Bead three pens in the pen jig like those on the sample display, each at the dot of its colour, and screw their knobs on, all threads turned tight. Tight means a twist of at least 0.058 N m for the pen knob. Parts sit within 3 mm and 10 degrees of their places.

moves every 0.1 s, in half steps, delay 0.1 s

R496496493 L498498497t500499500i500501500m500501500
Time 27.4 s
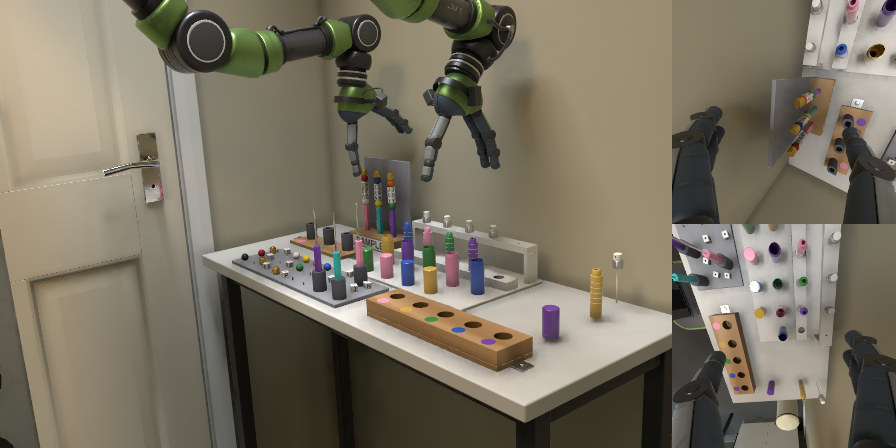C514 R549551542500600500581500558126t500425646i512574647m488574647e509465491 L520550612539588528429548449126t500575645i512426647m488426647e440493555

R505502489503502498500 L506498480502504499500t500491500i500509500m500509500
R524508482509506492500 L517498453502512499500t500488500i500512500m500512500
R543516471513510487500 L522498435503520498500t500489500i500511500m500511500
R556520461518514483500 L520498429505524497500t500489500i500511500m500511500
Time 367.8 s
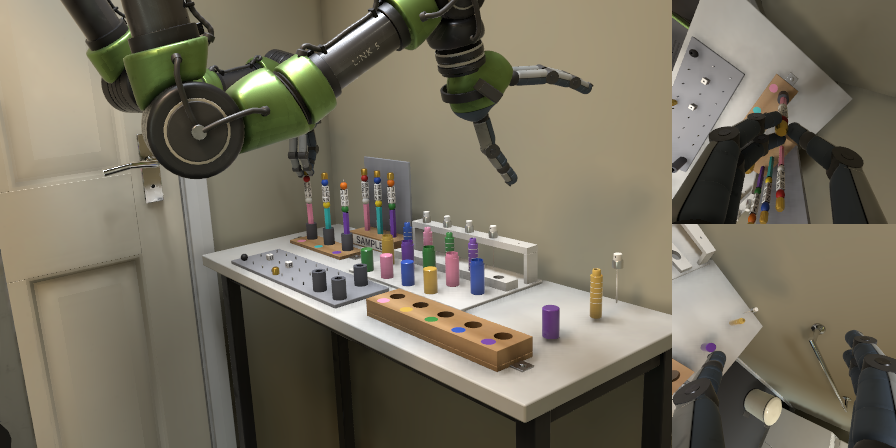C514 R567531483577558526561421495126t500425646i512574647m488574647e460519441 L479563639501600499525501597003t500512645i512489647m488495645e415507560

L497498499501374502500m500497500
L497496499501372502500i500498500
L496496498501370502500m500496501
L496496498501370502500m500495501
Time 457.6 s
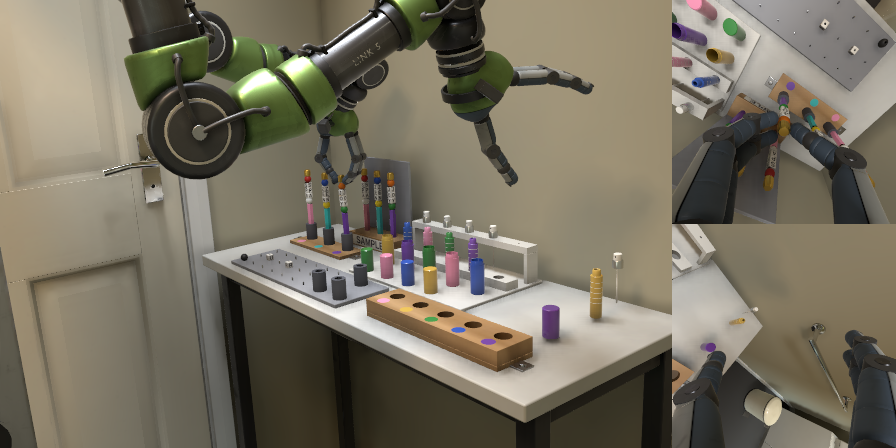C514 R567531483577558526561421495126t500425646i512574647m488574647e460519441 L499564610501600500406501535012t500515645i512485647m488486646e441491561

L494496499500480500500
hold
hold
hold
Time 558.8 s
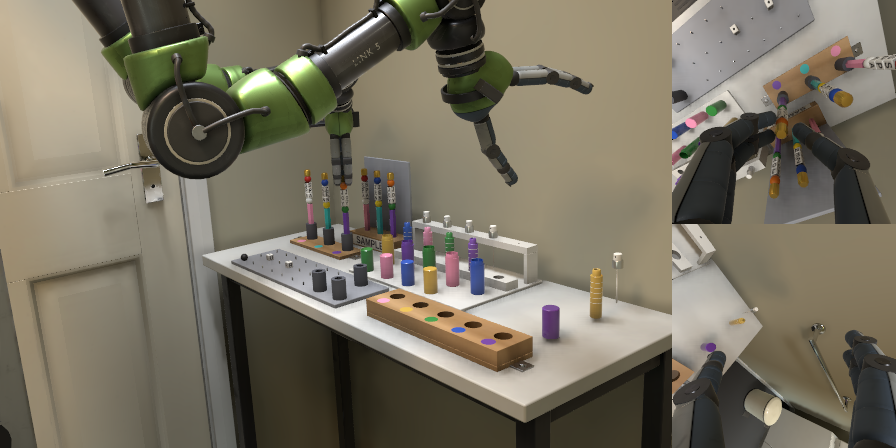C514 R567531483577558526561421495126t500425646i512574647m488574647e460519441 L499564611500600500499500600018t500518646i512483646m488483647e424507550

L497498499500480500500t500498500i500501500m500502500
L497498499500456500500t500497499m500503499
L497498499500416500500t500495498i500503499m500504498
L494498499500384500500t500498499i500501500m500502499
L496498498500362500500t500497499i500502499m500503499
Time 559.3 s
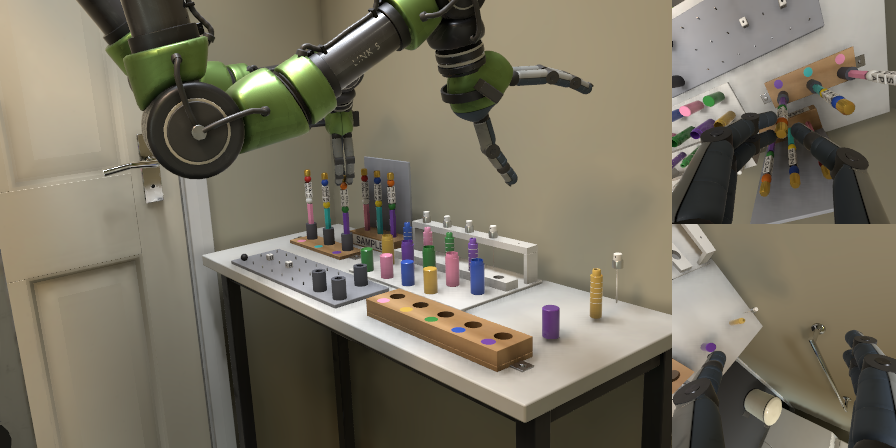C514 R567531483577558526561421495126t500425646i512574647m488574647e460519441 L499564611501600499471501596012t500515645i512485646m488486646e430503553

L493496497501354502500
L495496496499350503500
L493494497499356503500t500502501i500500501m500498501
L493494497499396503500
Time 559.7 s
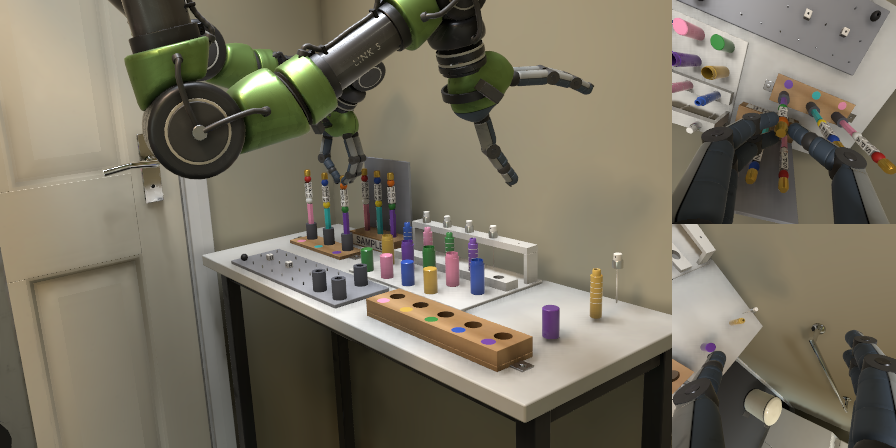C514 R567531483577558526561421495126t500425646i512574647m488574647e460519441 L499564610501600500411501545009t500513644i512486645m488488645e442491561

L493494500501442502500
L494496499
hold
hold
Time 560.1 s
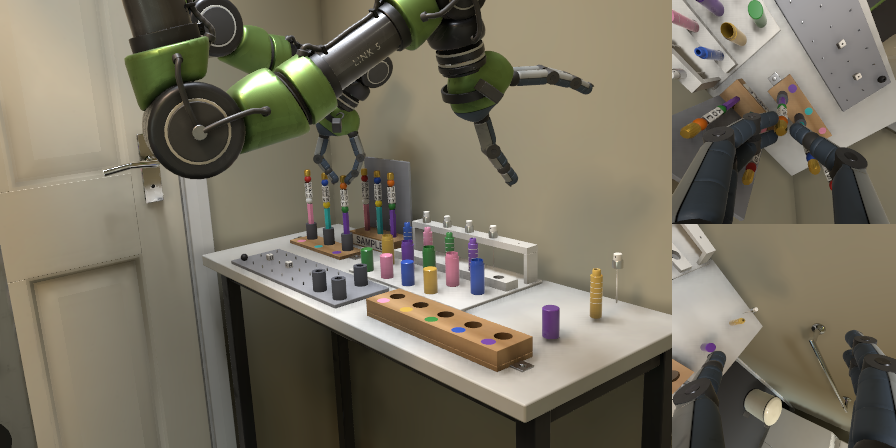C514 R567531483577558526561421495126t500425646i512574647m488574647e460519441 L498564610500600500401500511012t500515645i512486647m488486646e444486564

hold
L499500498500502500500t500496500i500505500m500504500
L499500498500504500500
L499498498500506500500t500496500i500505500m500505500
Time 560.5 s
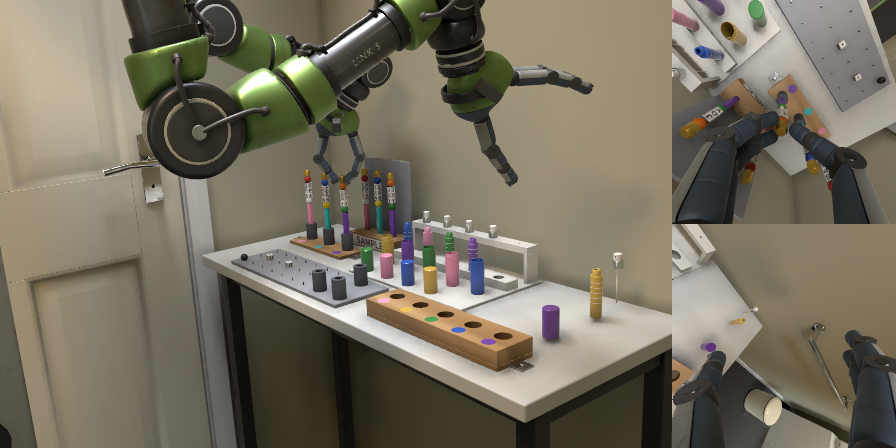C514 R567531483577558526561421495126t500425646i512574647m488574647e460519441 L499564610500600500401500511007t500513645i512488647m488488646e444486564

L496498498500510500500t500496500i500505500m500505500
L497498499500532500500t500501500i500501500m500505500
L496498501499558498500t500498499i500503499m500501499
L498500501499592498500t500494497i500505497m500503498
